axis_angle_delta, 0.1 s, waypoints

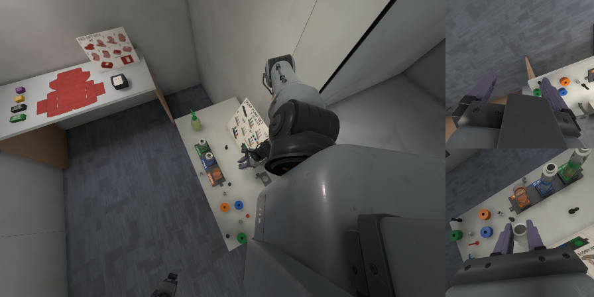R 112 -341 234, 52 21 -83, 28 -96 -6, 29. L 315 235 314, 0 0 -100, 0 -100 0, 94. Base. Head -80 66. Camera 170 -58 1072, 7 -40 -91, -98 -18 0

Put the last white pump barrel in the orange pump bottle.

right position: 3.3 0.1 0.8; rotation: 0.28 -0.54 0.79 9.5; gripper: 2.5
left position: 0.0 0.0 -0.1
base: 0.0 0.0 -0.1
head: 0.1 0.0
